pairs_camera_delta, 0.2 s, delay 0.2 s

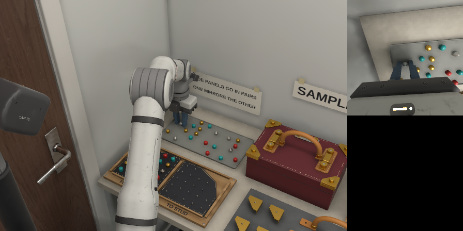R 26 23 1554, 5 76 65, 84 32 -44, 20. Camera 1849, -5 -76 -65

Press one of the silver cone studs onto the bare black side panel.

position x=+0 y=+0 z=+0 grip=-20
